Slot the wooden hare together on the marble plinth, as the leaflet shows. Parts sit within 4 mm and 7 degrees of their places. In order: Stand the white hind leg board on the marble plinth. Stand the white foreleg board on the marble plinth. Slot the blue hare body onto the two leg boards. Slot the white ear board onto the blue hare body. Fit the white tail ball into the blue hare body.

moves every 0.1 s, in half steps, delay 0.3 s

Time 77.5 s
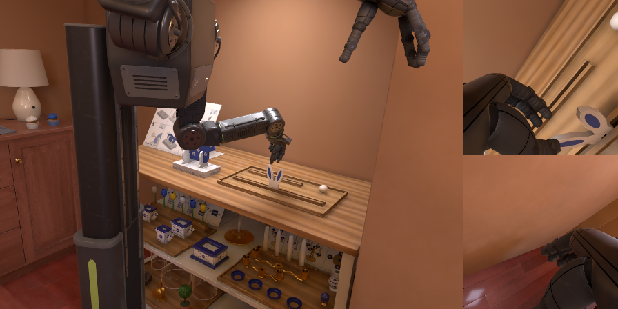C517 R560500383500600500599500488081t513490603i518589604m503590605r489590602l476588586e477442340 L550600566480597514442500419023t513478605i520443605m505444605r491466555l482467550e472565521

L486550508t500494500i500506500m501505500
L487542506t500494500m500505500
L491526505t500494500i500506500m500505500
Lt500495500i500506500m500505500
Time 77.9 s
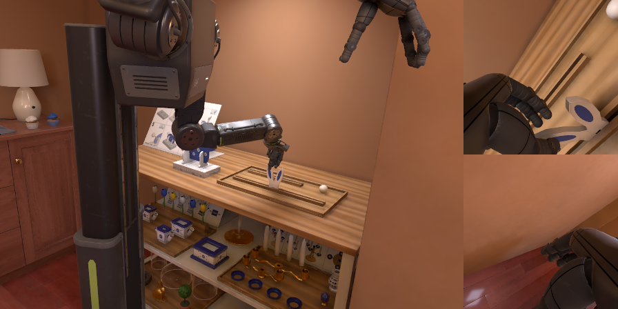C517 R560500383500600500599500488081t513490603i518589604m503590605r489590602l476588586e477442340 L548607567480597514442500419019t513476605i520445606m505445605r491466555l482467550e471565520

Lt500495500i500506500m500505500
Lt500498500i499507500m500506500
Lt500495498i499503499m500502499
Lt501487495i498505497m499504497r500500498l501500498
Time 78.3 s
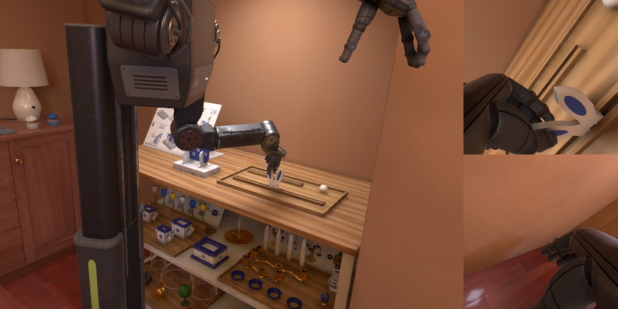C517 R560500383500600500599500488081t513490603i518589604m503590605r489590602l476588586e477442340 L547612568480597514442500419006t513470605i521452606m506451606r491466555l482467550e470565519

Lt502480492i498507496m499506496
Lt502480492i498509496m499507496r500500497l501500498
L498488501i498510496m500508496l501500498
L498468499t502482493r500500498
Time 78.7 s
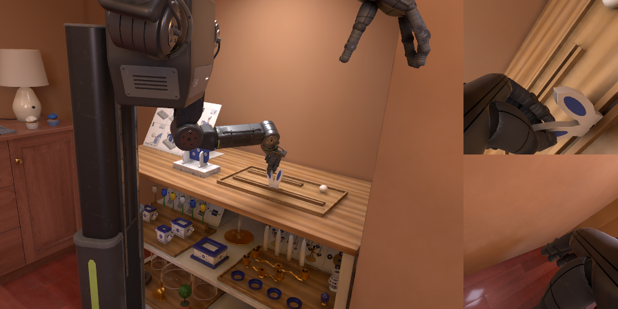C517 R560500383500600500599500488081t513490603i518589604m503590605r489590602l476588586e477442340 L547612568480597514442500419004t512469605i520453606m505453605r491466554l482467549e470565519

L498442499500504500500r500500498l500500498
L499420498500512500500r500500498l500500498
L490410501500524500500
L474410503501534502500r500500498l500500498
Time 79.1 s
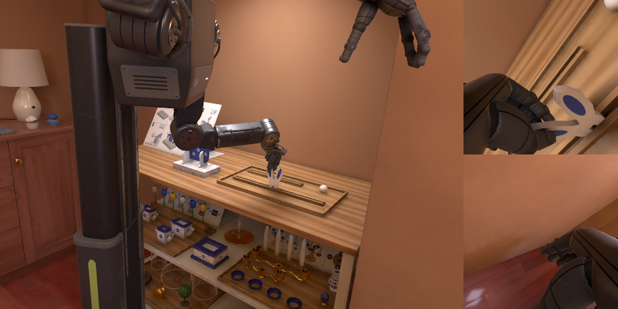C517 R560500383500600500599500488081t513490603i518589604m503590605r489590602l476588586e477442340 L547608568481597514441500419003t512469604i520453606m506453605r491466552l483467547e470565520

L452418508501542502500
L436426508501546502500
L424434511500546500500r500499498l500499499
L419442515500548500500e386432545
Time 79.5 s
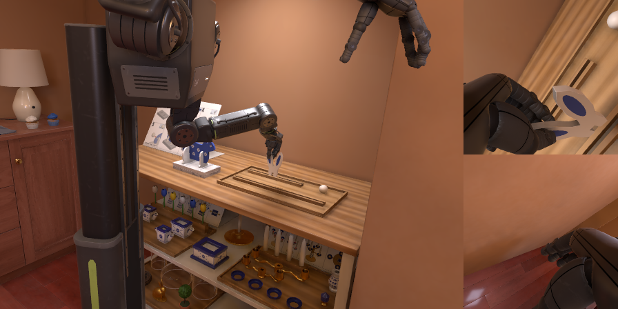C517 R560500383500600500599500488081t513490603i518589604m503590605r489590602l476588586e477442340 L544593568483597517429500430003t512469604i520453606m506453605r492466549l482467544e463562525

L416446518501548502500
L412450521501548502500
L412452527499546502500
L413454531499546502500e404406515
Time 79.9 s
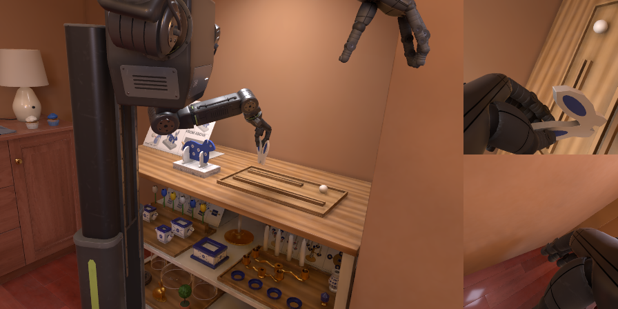C517 R560500383500600500599500488081t513490603i518589604m503590605r489590602l476588586e477442340 L533584571487597521414500449003t512469604i520453606m506453605r492466548l482466543e450556530

L415456537500546500500e422420497
L417460543500546500500e440438486
L420462548500546500500e456454486
L422464554500546500500e472470489
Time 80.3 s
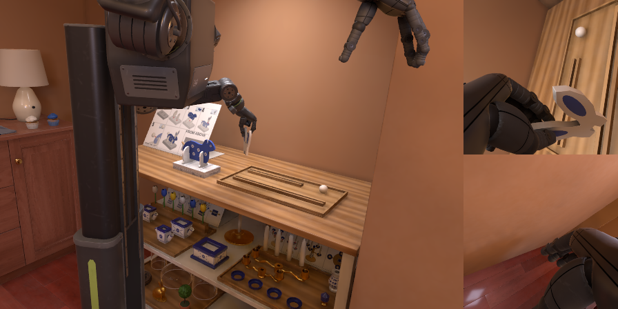C517 R560500383500600500599500488081t513490603i518589604m503590605r489590602l476588586e477442340 L519577575492597524404498474003t512469604i520453606m506453605r492466548l482466543e432540536

L426466561500548500500e488488495
L430470566500548500500e502498508
L433474569500548500500e507490525
L436478573501548502500
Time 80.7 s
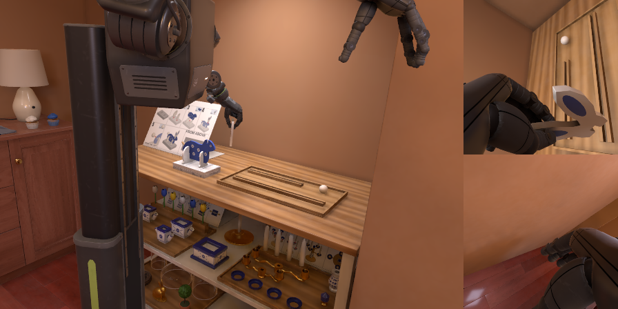C517 R559500383500600500599500488081t513490603i518589604m503590605r489590602l476588586e477442340 L506570583498597525400498500003t512469604i520453606m506453605r492466548l482466543e423532534

L439484578502548501500e508462556
L442490581502546501500e516460564
L450502579502544499500e525466566
L458514570501540502500e530470562
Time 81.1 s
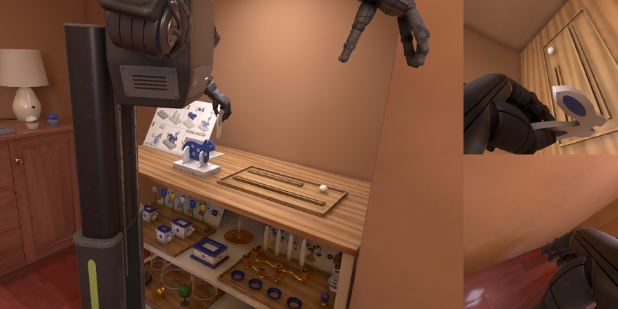C517 R559500383500600500599500488081t513490603i518589604m503590605r489590602l476588586e477442340 L495566595505597525404498527003t512469604i520453606m506453605r492466548l482466543e424530537

L469524553501534502500e528474552
L481528535502526501500e520476540
L490524517502518501500
L495514506t503482493r500499499l500499499
